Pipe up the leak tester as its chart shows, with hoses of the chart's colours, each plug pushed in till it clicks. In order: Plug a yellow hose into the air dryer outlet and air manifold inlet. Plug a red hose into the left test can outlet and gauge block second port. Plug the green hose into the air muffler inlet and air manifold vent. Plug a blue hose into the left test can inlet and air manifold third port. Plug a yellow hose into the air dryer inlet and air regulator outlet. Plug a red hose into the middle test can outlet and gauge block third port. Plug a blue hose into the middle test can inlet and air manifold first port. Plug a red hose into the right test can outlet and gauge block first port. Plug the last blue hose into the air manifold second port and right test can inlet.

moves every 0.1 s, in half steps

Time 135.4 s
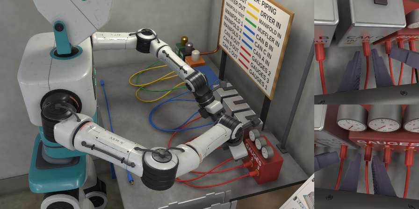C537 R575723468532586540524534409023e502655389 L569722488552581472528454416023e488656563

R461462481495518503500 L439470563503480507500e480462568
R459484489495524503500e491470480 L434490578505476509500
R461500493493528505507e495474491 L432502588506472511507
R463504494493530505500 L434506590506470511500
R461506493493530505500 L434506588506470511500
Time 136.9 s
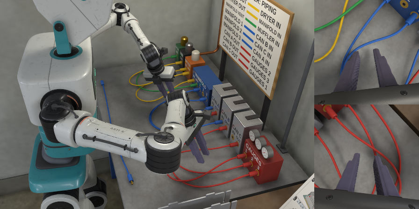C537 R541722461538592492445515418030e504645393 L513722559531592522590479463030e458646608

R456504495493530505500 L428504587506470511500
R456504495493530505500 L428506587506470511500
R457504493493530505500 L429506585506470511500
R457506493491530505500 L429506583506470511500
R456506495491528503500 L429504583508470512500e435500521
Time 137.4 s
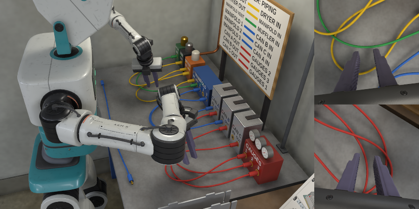C537 R529723459529592476423508436030e507646401 L493724583514593533599489489030e439647617

R456504495493528503500 L429504583509470510500e434498519
R456504495493530503500 L429504583507470509500
R456504495493530505500e507496532 L429504583506470511500
R456504495493530505500e505486527 L429504583506470511500
R462502496493526503500e505482527 L439504573507474509500e437506503
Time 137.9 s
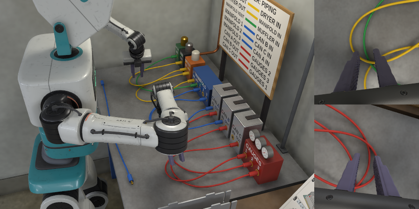C537 R517725458518591463408502460030e509646409 L474725606495592540599498517030e419649621

R470502497495520503500e503486519 L450502556505480507500
R482502497498512502500e502490513 L470500535503486505500e472498499
Re501496506 L487500516
hold
R500502500
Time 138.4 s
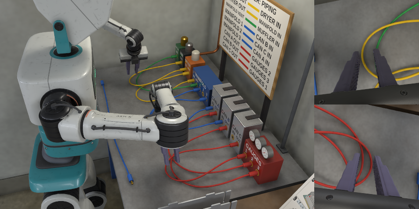C537 R514725458514591460406500467030e510643412 L468725612489591541597500525030e412649622

hold
B496500500
B484500500
B469500500
B456500500
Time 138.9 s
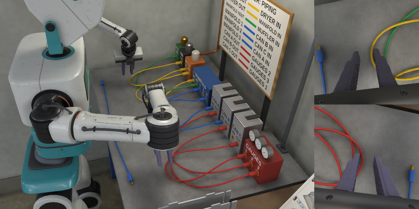C537 R505725456514591460406500467030e503644411 L459725611489591541597501525030e405649620

L496498499500500498500 B448500500
B445500501
B448500501
B455500500
B467500500
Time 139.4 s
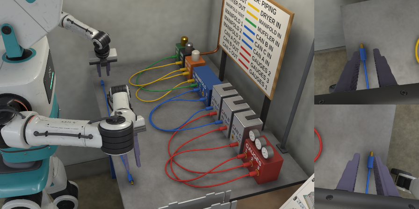C537 R477725452515591460406501466030e475644406 L431725606490591541597500525030e377649616

B483500500
hold
hold
hold
hold
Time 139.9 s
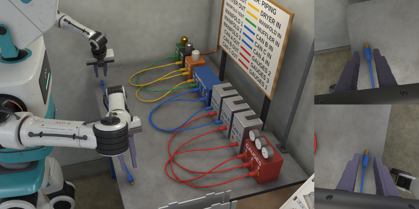C537 R475725451514591460406500466030e471644406 L429725606489591541597500525030e373649615

hold
hold
R500518500 L501516504
R500536500 L501534506500498500500
R502550502 L501550506
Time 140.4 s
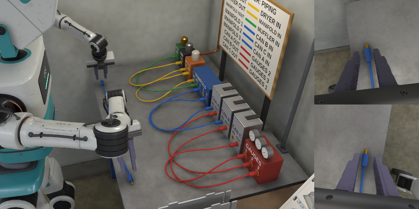C537 R475730451514591460406500467030e471646406 L429730607489591541597500526030e374649615

R502556502 L503556507500498500500
R500546500 L501544504
R500528500 L500528500
R500512500500500500500 L500512500
L500504500
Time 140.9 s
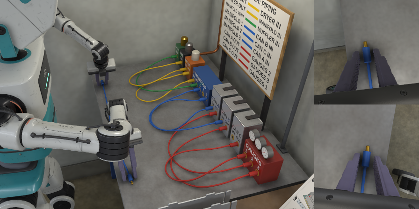C537 R475739451514590460406500467030e471651408 L430739607489591541596500527030e377651615

hold
R500500500500500500471 L500500500500500500471
hold
hold
hold
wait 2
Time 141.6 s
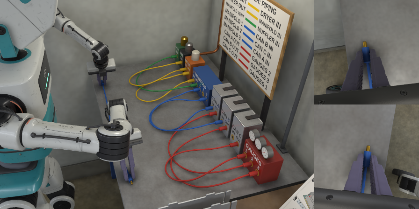C537 R475739451514590460406500467015e472651408 L430739607489591541596500527015e377651615

R500496502 L500496498
R499478506 L501478494
R500458510 L506456491
R511436518502494500500 L523434486500506500500
R528424525502486500500 L542424483498514500500
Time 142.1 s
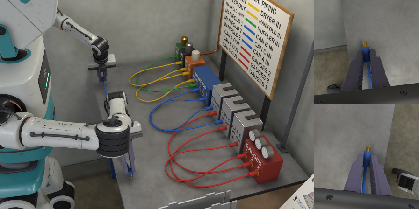C537 R476730454515591461406500465015e472647409 L432730605490591541597499525015e376649615

R550432529502476498500 L563434487498524498500
R568446530502470498500 L579448491498532498500
R576452531504466499500 L587454493498534498500e541484495
R576454531504466499500 L588454493499534496500e539478495
R576454531505466497500 L587454491499534496500
